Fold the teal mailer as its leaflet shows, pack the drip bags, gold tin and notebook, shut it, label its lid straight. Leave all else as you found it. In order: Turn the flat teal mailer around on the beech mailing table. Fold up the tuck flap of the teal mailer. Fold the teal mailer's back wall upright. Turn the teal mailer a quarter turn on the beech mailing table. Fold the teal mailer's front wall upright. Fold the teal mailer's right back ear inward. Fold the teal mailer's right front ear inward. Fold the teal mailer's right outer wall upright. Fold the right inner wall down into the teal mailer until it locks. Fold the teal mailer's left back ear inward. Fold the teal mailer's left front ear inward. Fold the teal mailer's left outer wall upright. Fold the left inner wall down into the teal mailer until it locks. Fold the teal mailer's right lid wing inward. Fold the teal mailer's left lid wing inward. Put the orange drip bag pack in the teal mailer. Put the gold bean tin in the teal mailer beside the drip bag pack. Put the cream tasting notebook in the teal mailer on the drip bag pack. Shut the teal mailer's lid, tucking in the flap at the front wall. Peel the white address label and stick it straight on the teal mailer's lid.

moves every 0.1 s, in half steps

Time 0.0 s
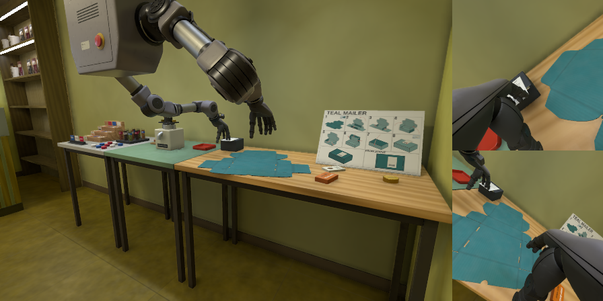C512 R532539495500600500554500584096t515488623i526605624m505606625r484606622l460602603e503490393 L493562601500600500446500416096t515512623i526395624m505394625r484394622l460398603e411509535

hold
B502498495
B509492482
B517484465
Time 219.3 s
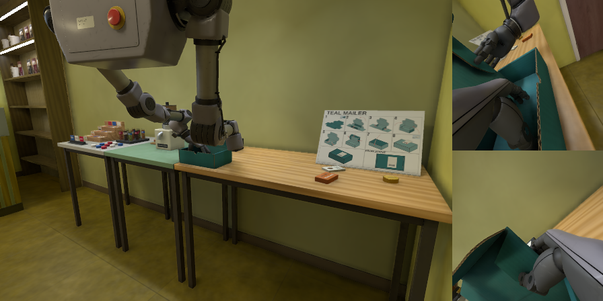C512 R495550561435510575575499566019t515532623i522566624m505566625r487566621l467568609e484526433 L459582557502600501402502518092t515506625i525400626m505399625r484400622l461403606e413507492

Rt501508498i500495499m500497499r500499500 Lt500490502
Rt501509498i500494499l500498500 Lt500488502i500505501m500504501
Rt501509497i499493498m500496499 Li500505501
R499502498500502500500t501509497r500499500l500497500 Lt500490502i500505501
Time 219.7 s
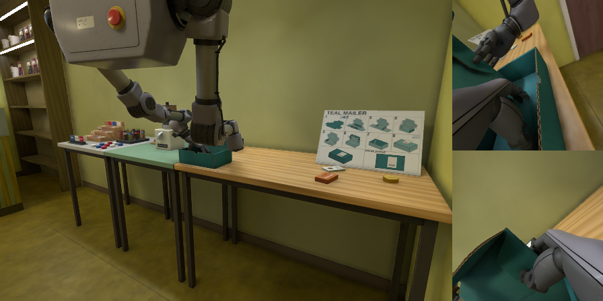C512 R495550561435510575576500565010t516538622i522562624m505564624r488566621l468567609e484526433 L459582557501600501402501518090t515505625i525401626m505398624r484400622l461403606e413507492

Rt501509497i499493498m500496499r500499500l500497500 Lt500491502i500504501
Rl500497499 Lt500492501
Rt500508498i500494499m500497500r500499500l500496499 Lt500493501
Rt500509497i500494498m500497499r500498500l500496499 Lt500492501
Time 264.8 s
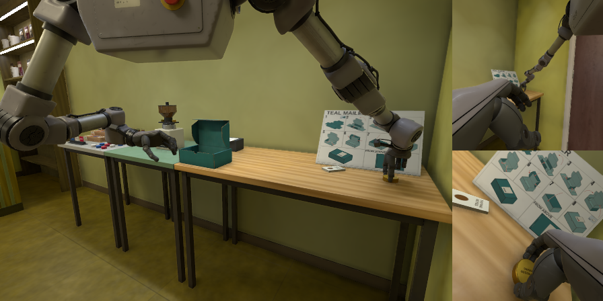C512 R660580474502600502544498590045t515515624i523573625m505576625r489540565l473538559e587493420 L445547448557561444418544464048t515484624i523421625m505422625r486421622l465421609e374517392

Rt502524496i499489498m500488497l500500497
Rt502524495i499488497m500487496r500500497
Rt502524495r500500497l500500498
Rl500500498
Rm500487497r500500497l500500498
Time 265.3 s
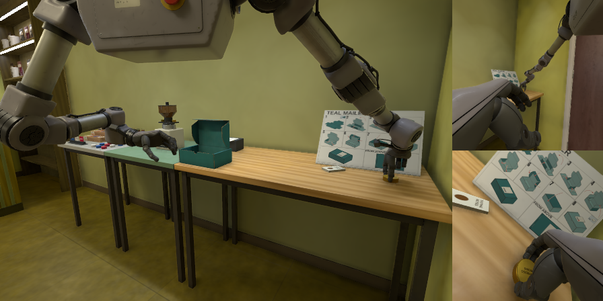C512 R660580474502600502544498590044t515515624i523573625m505576625r489540561l473538556e587493420 L445547448557561444418544464048t515484624i523421625m505422625r486421622l465421609e374517392

hold
Rr500501497l500501498
hold
hold
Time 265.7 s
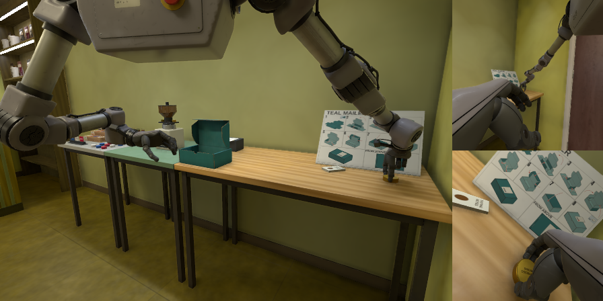C512 R660580474502600502544498590044t515515624i523573625m505576625r488541558l473539553e587493420 L445547448557561444418544464048t515484624i523421625m505422625r486421622l465421609e374517392

R502496500r500501498l500501498
R502490500
R502474500
R500456498
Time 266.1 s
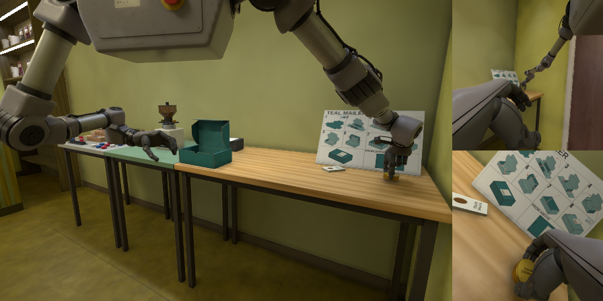C512 R661577474502600501544498590044t515515624i523573625m505576625r488542556l472540552e588495415 L444547448557561444418544464048t515484624i523421625m505422625r486421622l465421609e373517392

R494438499
R483426502
R459434507500498500500
R434454511
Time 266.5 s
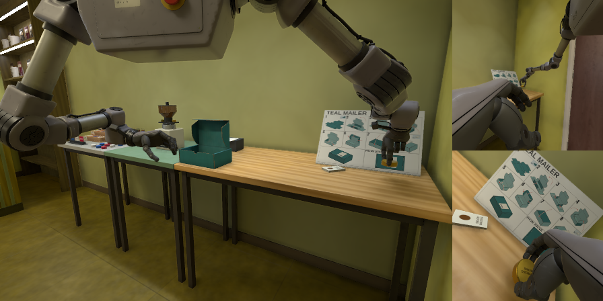C512 R655563475503600501543498590044t515515624i523573625m505576625r488542556l472540552e591495396 L445547448557561444418544464048t515484624i523421625m505422625r486421622l465421609e373517392

R408472513501496502500
R396484512501496502500
R392490515500496502500
R389492517500496502500
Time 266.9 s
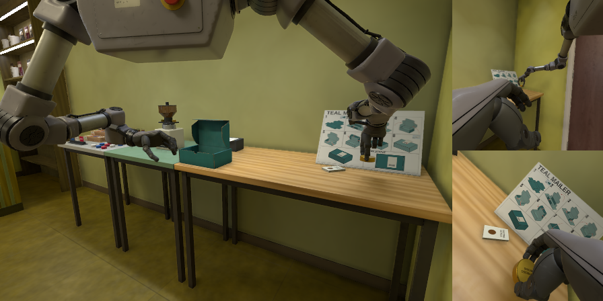C512 R634560478502600501541499591044t515515624i523573625m505576625r488542556l472540552e590495383 L445547448557561444418544464048t515484624i523421625m505422625r486421622l465421609e374517392

R387492516501496502500
R390492513501496502500
R390492513500496502500
R392492515500496502500
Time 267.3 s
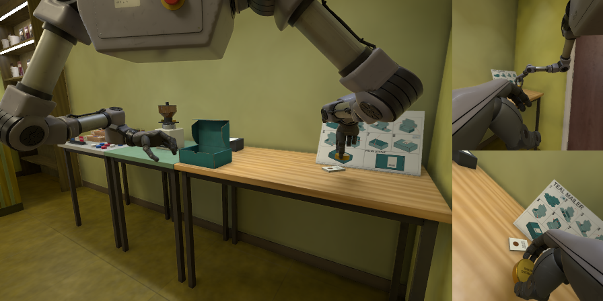C512 R610558481502600501539499592044t515515624i523573625m505576625r488542556l472540552e584502378 L445547448557561444418544464048t515484624i523421625m505422625r486421622l465421609e374517392

R392492515500496502500
R392492515500494502500
R392492515
R392492513498496501500
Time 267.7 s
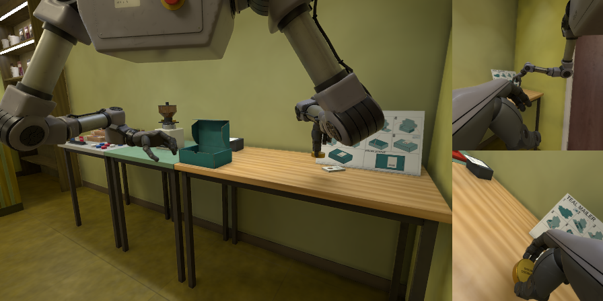C512 R587556483501600501536499593044t515515624i523573625m505576625r488542556l472540552e568515379 L445547448557561444418544464048t515484624i523421625m505422625r486421622l465421609e374517392

R390492515498496501500
R388492514500496502500
R396494514500496500500
R400494513500496500500
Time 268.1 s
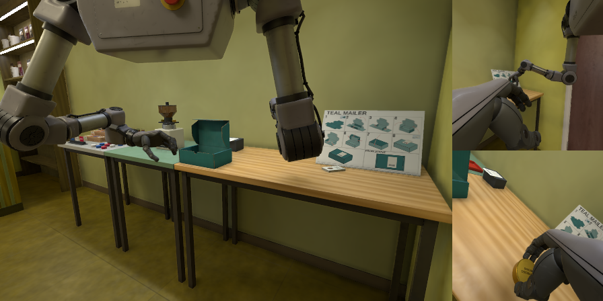C512 R564555486501600500534499594044t515515624i523573625m505576625r488542556l472540552e541526386 L445547448557561444418544464048t515484624i523421625m505422625r486421622l465421609e374517392

R417494511500496502500
R443494507
R468496505498498500500
R485500503
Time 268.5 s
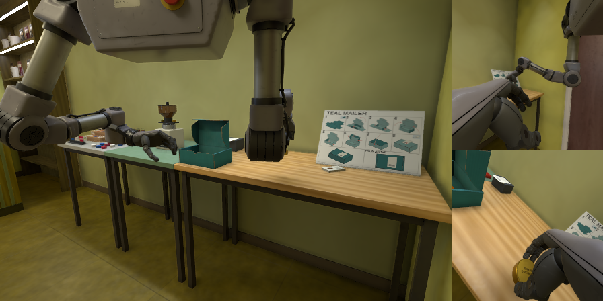C512 R553553488501600500532500595044t515515624i523573625m505576625r488542556l472540552e522529391 L445547448557561444418544464048t515484624i523421625m505422625r486421622l465421609e374517392

hold
hold
hold
B501503505
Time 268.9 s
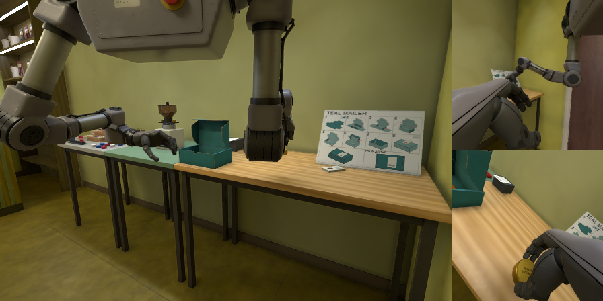C512 R553554488501600500532500595044t515515624i523573625m505576625r488542556l472540552e521529392 L445547448557561444418544464048t515484624i523421625m505422625r486421622l465421609e374517392

B504510517
B507519533
B510528548
B512536560
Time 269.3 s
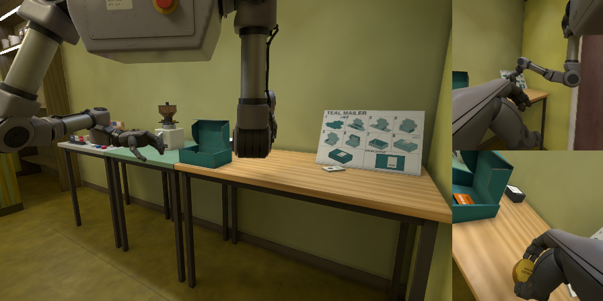C512 R534554501501600500521500598044t515515624i523573625m505576625r488542556l472540552e514529400 L430547450562561451422544455048t515484624i523421625m505422625r486421622l465421609e367517388

B514540568
B514542573
B514541570
B513537563
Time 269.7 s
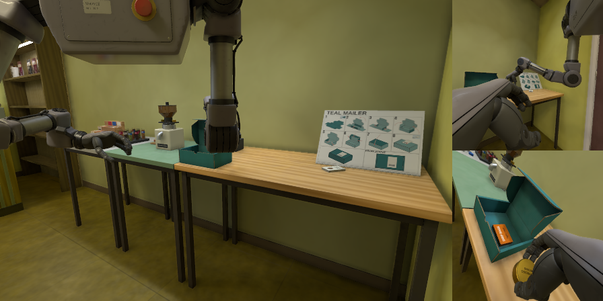C512 R493554520501600500501500600044t515515624i523573625m505576625r488542556l472540552e495529417 L402547449571561465433544440048t515484624i523421625m505422625r486421622l465421609e353517375

B511532554
B508524541
B505514525
hold
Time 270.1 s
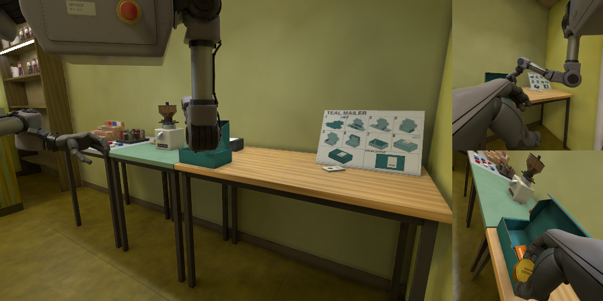C512 R470554526501600500490500600044t515515624i523573625m505576625r488542556l472540552e481529426 L387547446575561473440544433048t515484624i523421625m505422625r486421622l465421609e346517366

hold
hold
hold
hold
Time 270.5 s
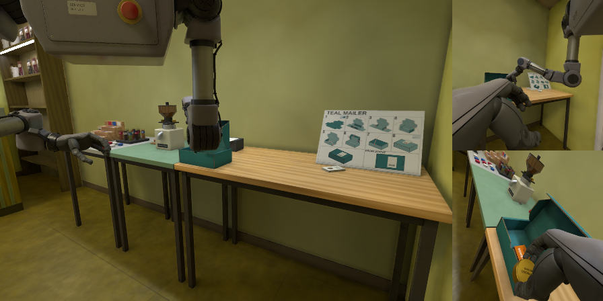C512 R471554526501600500491500600044t515515624i523573625m505576625r488542556l472540552e482529426 L388547446575561472440544433048t515484624i523421625m505422625r486421622l465421609e346517366

hold
R492500515
R482502533
R470502559500502500500
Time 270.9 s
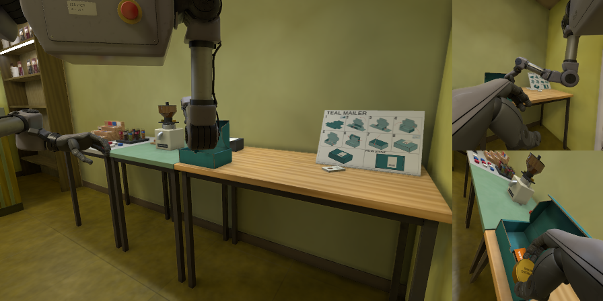C512 R469554531501600500491500600044t515515624i523573625m505576625r488542556l472540552e480528429 L388547446575561472440544433048t515484624i523421625m505422625r486421622l465421609e346517366

R462506575
R452508589
R451514593
R457522593502500500500
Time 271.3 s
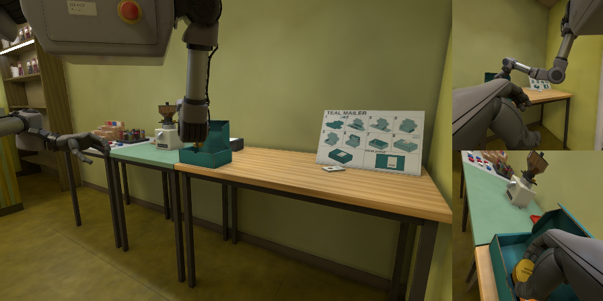C512 R459557549501600499491501600044t515515624i523573625m505576625r488542556l472540552e471526445 L388547446575561472440544433048t515484624i523421625m505422625r486421622l465421609e346517366

R470534583
R489554565
R501570548
R508580529
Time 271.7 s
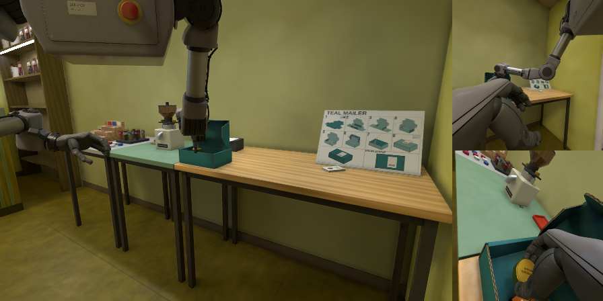C512 R457569562500600499491501600044t515515624i523573625m505576625r488542556l472540552e469522458 L388547446575561472440544433048t515484624i523421625m505422625r486421622l465421609e346517366

R507576514
R505560503
R502544499
R500524500
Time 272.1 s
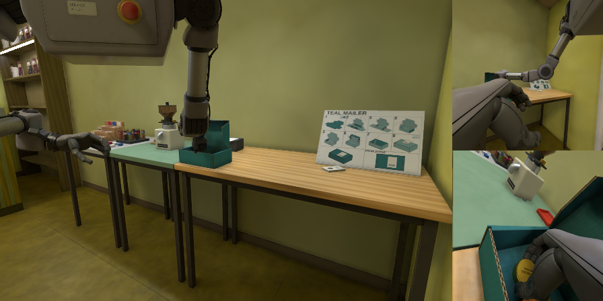C512 R458580563500600500491500600044t515515624i523572625m505575625r488542556l472540552e470521460 L388547446575561472440544433048t515484624i523421625m505422625r486421622l465421609e346517366

R500514500t503524495i499489498m500487496r500501500l500501499
R500510498
R501510494
hold
hold
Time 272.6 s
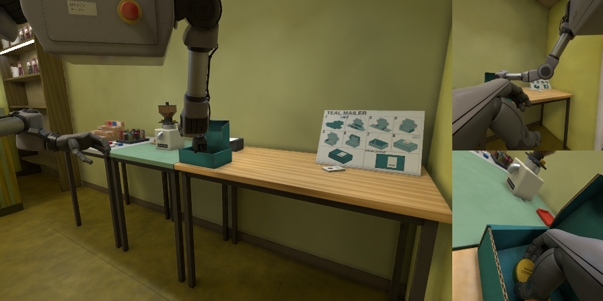C512 R458580564500600501491499600044t516515624i523572625m505575625r488543556l472541551e470521460 L388547446575561472440544433048t515484624i523421625m505422625r486421622l465421609e346517366

Rt501513498i500495499m500494498
Rt499500500i500499500m500499500
Rt500499500i500501500m500501500
hold
Rt501500500i500502500m500501500
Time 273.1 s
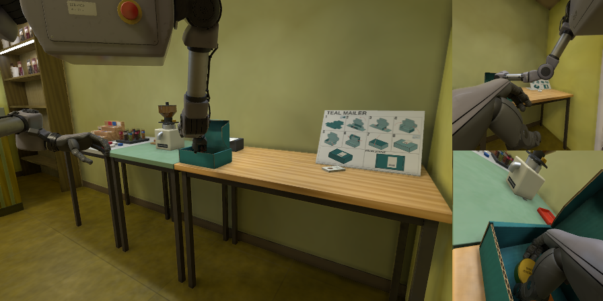C512 R458581563500600500491500600047t515513624i523574625m505577625r488543556l472541551e471521460 L388547446575561472440544433048t515484624i523421625m505422625r486421622l465421609e346517366

Rt500499500m500501500
Rt500496500i500504500m500503500
Rt500496500m500504500
Rt500498500i500504500r500499502l500499501
Rt500501500i500504500r500499505l500499504
